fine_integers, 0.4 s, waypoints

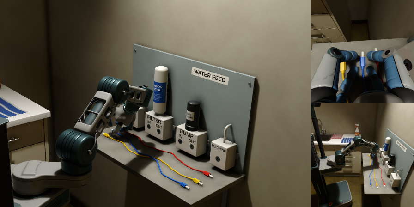R 661 20 891, 25 59 -77, 43 -78 -46, 39, tips 0 -29 157, 29 0 157, 0 29 158, -29 0 158. Base. Camera -915 -981 1698, 84 42 -34, 46 -89 4
66098,1983,89070,-24723,-4666,-5103,3867,0,-2900,15729,2870,0,15742,0,2867,15763,-2860,0,15763,0,0,0

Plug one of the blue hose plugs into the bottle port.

66178,1981,87563,-24722,-4695,-5148,3864,0,-2872,15751,2880,0,15778,0,2904,15776,-2897,0,15775,9,0,-2
